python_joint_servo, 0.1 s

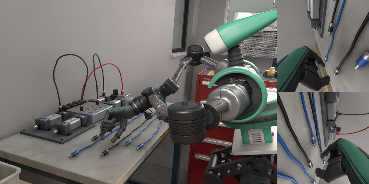R joints 130 28 -120 123 56 -105 73, 496 -177 53, 2 -75 -66, 100 2 1, 15, tips 15 25 124, 15 68 125, 6 44 74, -10 40 66, -21 39 59. L joints 87 74 -79 133 24 -102 38, 492 371 54, -1 75 -66, -100 -3 -1, 15, tips 15 -26 124, 15 -68 125, 7 -44 74, -10 -40 66, -22 -39 59. Torso joints 134. Base. Camera 76 1103 413, 38 -90 -21, -92 -40 5
right.servo_j([2.265, 0.495, -2.097, 2.139, 0.985, -1.839, 1.269])
right.gripper.move(0.015)
right.move_thumb(0.015, 0.025, 0.124)
right.move_index(0.015, 0.068, 0.125)
right.move_middle(0.006, 0.044, 0.074)
right.move_ring(-0.010, 0.040, 0.066)
right.move_little(-0.021, 0.039, 0.059)
left.servo_j([1.520, 1.292, -1.380, 2.315, 0.412, -1.773, 0.660])
left.gripper.move(0.015)
left.move_thumb(0.015, -0.026, 0.124)
left.move_index(0.015, -0.068, 0.125)
left.move_middle(0.007, -0.044, 0.074)
left.move_ring(-0.010, -0.040, 0.066)
left.move_little(-0.022, -0.039, 0.059)
torso.move(0.134)
base.move(0.000, 0.000, 0.000)

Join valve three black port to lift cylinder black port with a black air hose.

right.servo_j([2.237, 0.478, -2.122, 2.128, 0.963, -1.842, 1.269])
right.move_thumb(0.015, 0.026, 0.124)
right.move_little(-0.021, 0.040, 0.059)
left.servo_j([1.491, 1.280, -1.408, 2.304, 0.358, -1.768, 0.654])
left.move_middle(0.007, -0.044, 0.073)
left.move_ring(-0.010, -0.040, 0.065)
